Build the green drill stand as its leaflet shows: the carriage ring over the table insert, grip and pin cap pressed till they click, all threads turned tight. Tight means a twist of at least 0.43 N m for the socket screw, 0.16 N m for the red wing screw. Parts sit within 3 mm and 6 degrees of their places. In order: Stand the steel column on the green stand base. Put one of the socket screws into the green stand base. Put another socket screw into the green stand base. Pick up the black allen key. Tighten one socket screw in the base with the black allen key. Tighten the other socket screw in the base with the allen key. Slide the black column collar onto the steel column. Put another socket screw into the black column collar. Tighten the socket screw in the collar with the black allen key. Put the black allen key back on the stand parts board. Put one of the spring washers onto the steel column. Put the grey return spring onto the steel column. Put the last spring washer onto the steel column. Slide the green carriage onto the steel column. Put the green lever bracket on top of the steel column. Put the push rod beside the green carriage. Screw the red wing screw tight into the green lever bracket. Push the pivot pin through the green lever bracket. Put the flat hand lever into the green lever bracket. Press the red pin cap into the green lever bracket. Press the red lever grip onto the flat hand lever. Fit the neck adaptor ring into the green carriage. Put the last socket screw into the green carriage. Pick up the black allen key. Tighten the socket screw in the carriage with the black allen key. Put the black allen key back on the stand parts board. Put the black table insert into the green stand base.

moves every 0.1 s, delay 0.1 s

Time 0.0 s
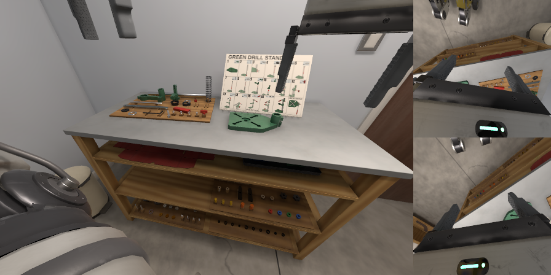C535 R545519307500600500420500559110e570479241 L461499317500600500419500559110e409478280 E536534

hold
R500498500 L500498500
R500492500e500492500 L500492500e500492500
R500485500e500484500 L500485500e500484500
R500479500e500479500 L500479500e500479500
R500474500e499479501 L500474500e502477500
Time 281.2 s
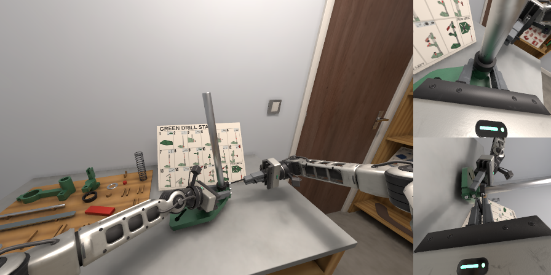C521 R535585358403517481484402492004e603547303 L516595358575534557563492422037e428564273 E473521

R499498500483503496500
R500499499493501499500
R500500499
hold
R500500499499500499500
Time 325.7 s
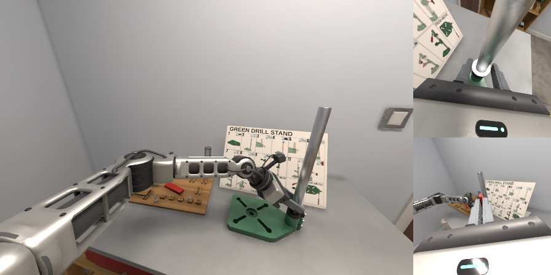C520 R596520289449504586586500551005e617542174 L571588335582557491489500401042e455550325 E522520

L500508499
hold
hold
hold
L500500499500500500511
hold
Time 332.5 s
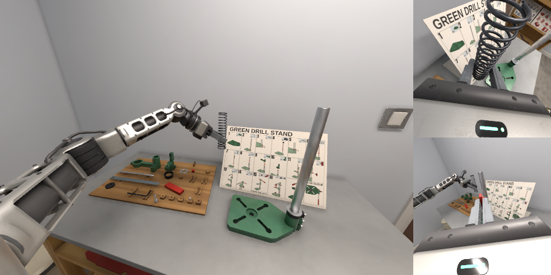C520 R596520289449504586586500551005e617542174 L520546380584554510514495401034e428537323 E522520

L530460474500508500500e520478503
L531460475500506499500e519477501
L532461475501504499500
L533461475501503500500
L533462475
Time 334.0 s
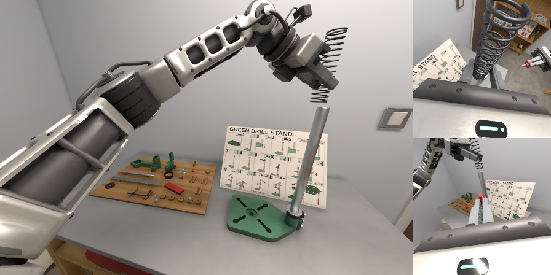C520 R596520289449504586586500551005e617542175 L571500337585553505506499400034e464506316 E522520

L503501496
hold
L500500499
hold
hold
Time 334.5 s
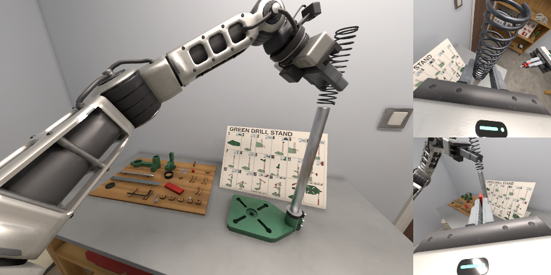C520 R596520289449504586586500551005e617542174 L573500335584553505507500400034e465505315 E522520

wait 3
L500502500
L499504500
L499505500
L499505500
L500505500
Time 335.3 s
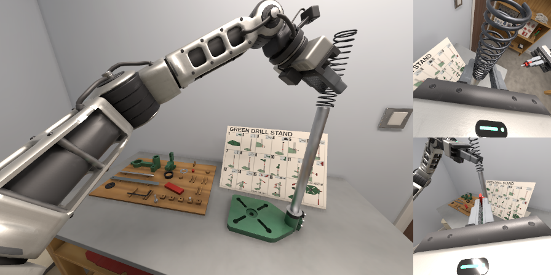C520 R596520289449504586586500551005e617542174 L572502335584553505507500400034e464506316 E522520

L500505500
hold
hold
hold
L500519500
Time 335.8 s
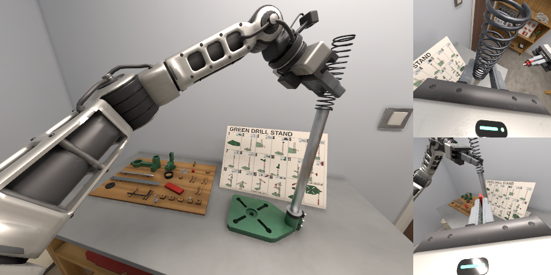C520 R596520289449504586586500551005e617542174 L572503335584553505507500400034e463507316 E522520

L500539500
L500548501e484518510
L499546499
L499546499
L500546500
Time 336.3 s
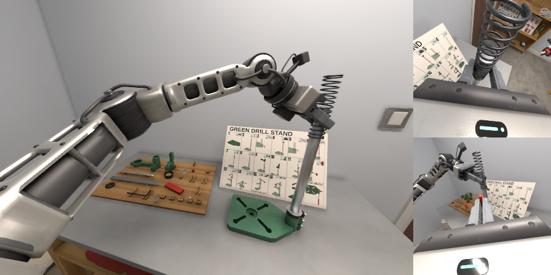C520 R596520289449504586586500551005e617542175 L572524335585553505507500400034e458513321 E522520

L500546500
L500546499
L500546499
L500546500
L500546500
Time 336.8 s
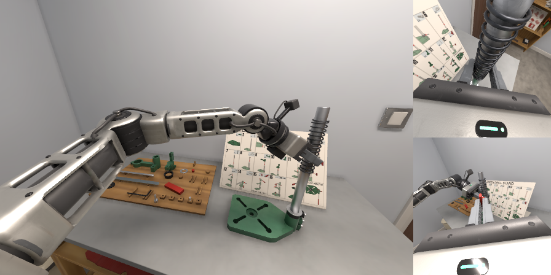C520 R596520289449504586586500551005e617542175 L572549335584553505507500400034e454524324 E522520

L499546499
L499545499
L500544500e501516501
Re500499500 L500540500
L500534500
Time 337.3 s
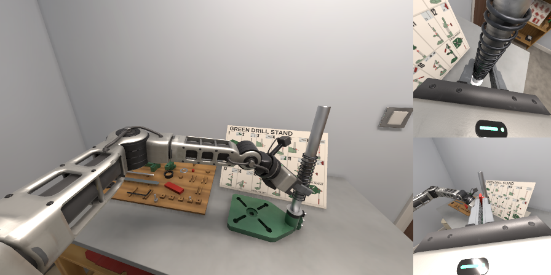C520 R596519289449504586586500551005e617542175 L572573335584553505507500400034e454533326 E522520

L500524499
L500517499
L500507500
hold
hold
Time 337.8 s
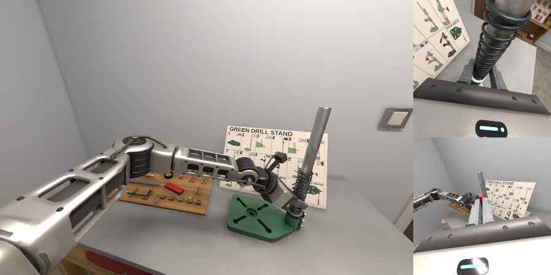C520 R596520289449504586586500551005e617542174 L572583335585553505506500400034e455539326 E522520

L500500500499500500511
hold
hold
hold
L498499500
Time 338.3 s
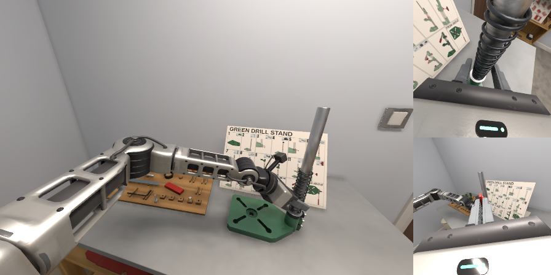C520 R596520289449504586586500551005e617542174 L572583335585553505506499400045e455539326 E522520

L488493500
L478487500500499500500
L470486504500496501500
L465491510499492503500
L460497520498490504500
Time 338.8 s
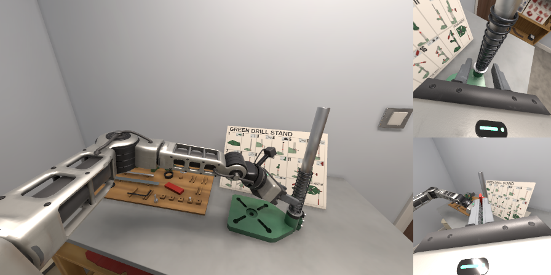C520 R596520289449504586586500551005e617542174 L560578337583555510513499401045e443535326 E522520

L456502527498489504500
L453505531498488504500
L453506532498488504500e468496492
L454506533498488503500
L455506533499488503500
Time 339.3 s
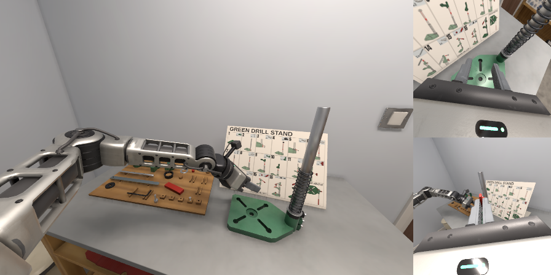C520 R596520289449504586586500551005e617542175 L535580353575561526534497406045e425534322 E522520

L455508533499489503500
L455508533499489503500
L455508534499488502500e479502490
L455507534499488502500e481500490
L455508534499489502500e484501491
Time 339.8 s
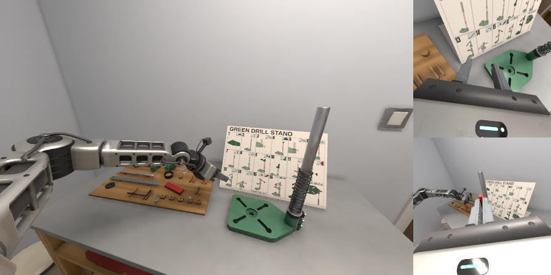C520 R596520289449504586586500551005e617542174 L513584370567564538552497415045e414535318 E522520

L455509535500489502500
L456509535500488501500
L456510535500488501500
L456510535500488501500
L457510535500488501500
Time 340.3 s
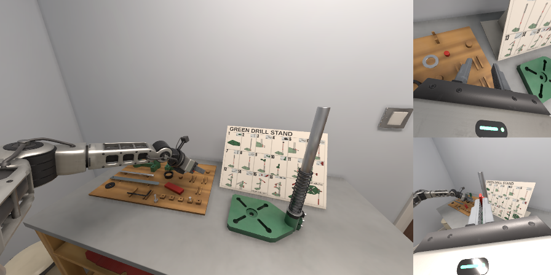C520 R596520289449504586586500551005e617542174 L489589388555566551569498428045e407537313 E522520

L457512536501487501500e500503500
L459513536501487501500e503503502
L466514532501487501500e507504505
L475514526501488501500e509503507
L486510516501492500500e507503504
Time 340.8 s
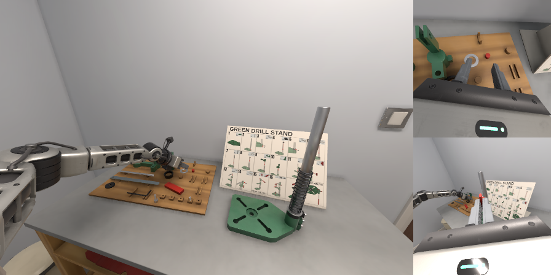C520 R596520289449504586586500551005e617542174 L468596407541566563584499446045e407540314 E522520

L494505507
L497502503
hold
L500500500500499501500
hold
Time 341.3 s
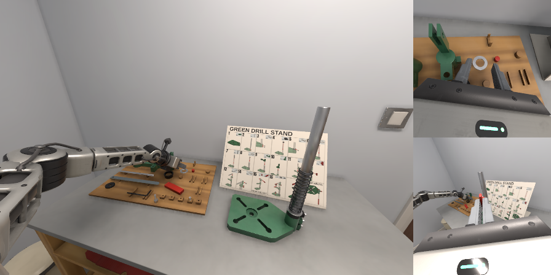C520 R596520289449504586586500551005e617542175 L466598410538566565587499450045e409541315 E522520

L501499500
hold
L500501501500500500513
L501505503
L503509506
L504510508
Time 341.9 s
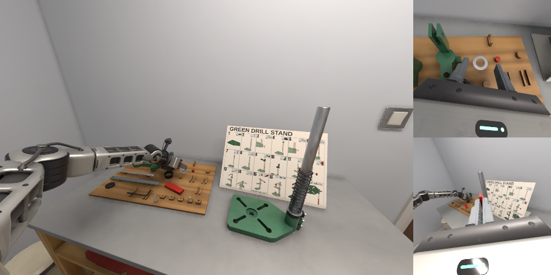C520 R596520289449504586586500551005e617542175 L466599411537566565587500451058e411542316 E522520

L504511508
L504511507501500500500
L504511507
L504511507
L503511506
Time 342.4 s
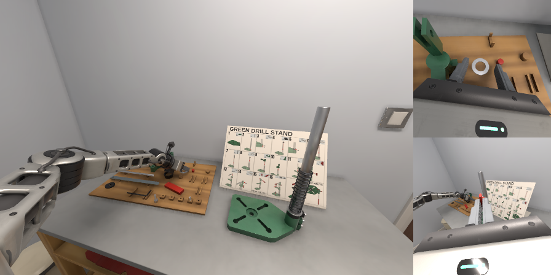C520 R596520289449504586586500551005e617542175 L468604415537565566587500451058e415545318 E522520

L502507504
hold
hold
hold
L499500500500500500460
L499500500500500500460
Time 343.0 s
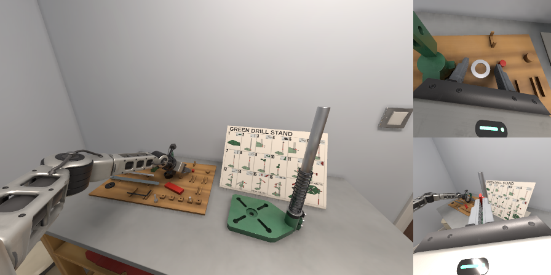C520 R596520289449504586586500551005e617542175 L469607416537566566587500451058e418547319 E522520

L500500500500500500460
L500500500500500500490
L501494499500500500490
L502484498499500500490
L506475493499500499500
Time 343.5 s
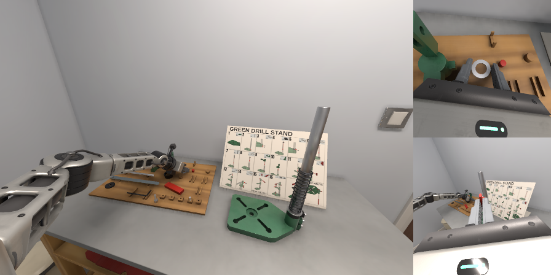C520 R596520289449504586586500551005e617542174 L469606416537566566587500451043e417545319 E522520

L512470485498501498500
L518466478497501497500
L523463474496501497500
L525462471495501496500
L525462470495502496500e492482494
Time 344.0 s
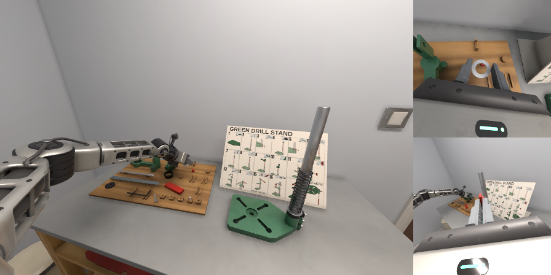C520 R596520289449504586586500551005e617542175 L478588406541567562586494450043e411536316 E522520

L526463470495502496500e495481495
L526463470495502495500
L527463470494503494500
L527463470494503494500
L528463469495504494500
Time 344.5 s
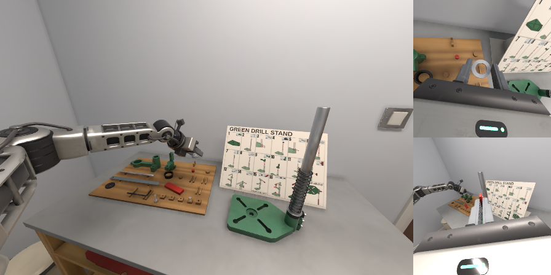C520 R596520289449504586586500551005e617542175 L490570391548568555584483448043e409529314 E522520

L528464469495504494500
L528464470496504495500
L530465471497505495500
L532465472498505496500e511484502
L533466472499505497500e514481502
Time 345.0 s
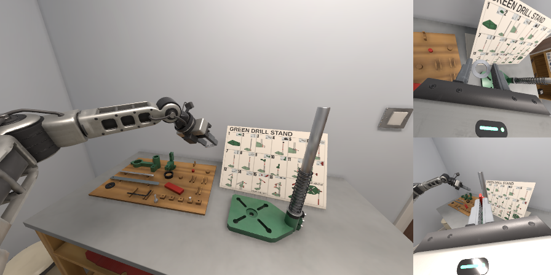C520 R596520289449504586586500551005e617542174 L505550375559567546577470444043e411523314 E522520

L533466472501506498500
L532467472503507500500
L532467473504507501500
L533467473505507502500
L533468473506507503500
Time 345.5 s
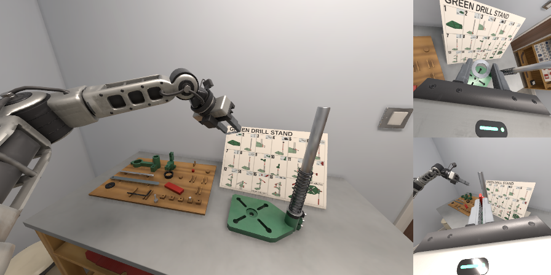C520 R596520289449504586586500551005e617542174 L523532359565565540570471435043e421513315 E522520

L534468473507506504500
L534468474507506504500e532473495
L535469474507506504500
L535470475506506504500
L536471475506505504500
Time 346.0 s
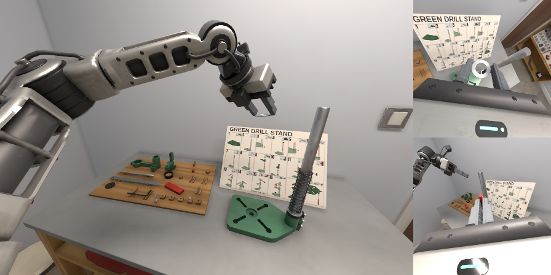C520 R596520289449504586586500551005e617542174 L543513344565565540562486423043e441498313 E522520

L540476479506504504500
L546484485505504504500
L546495493504504503500
L539506499504503502500
L526509502503502501500
